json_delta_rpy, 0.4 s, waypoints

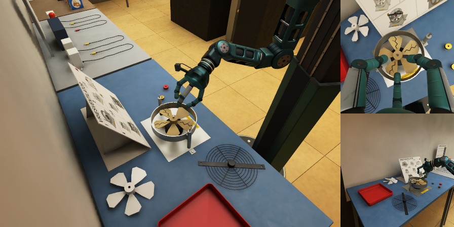R 489 124 163, 53 16 -83, -40 -82 -41, 50, tips 0 -33 153, 29 17 152, -29 17 153. Base. Camera 546 717 717, -1 -69 -72, -100 5 -4

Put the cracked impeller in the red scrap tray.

{"arm": {"position": {"x": 31.4, "y": 12.0, "z": -41.6}, "rotation": {"roll": -8.8, "pitch": 27.0, "yaw": -1.9}, "thumb": {"thumb_x": 0.0, "thumb_y": -0.4, "thumb_z": 0.0}, "index": {"index_x": 0.2, "index_y": -0.2, "index_z": -0.1}, "middle": {"middle_x": -0.2, "middle_y": -0.2, "middle_z": -0.1}}, "base": {"forward": 0.1, "left": 0.0, "turn_left": 0.0}}
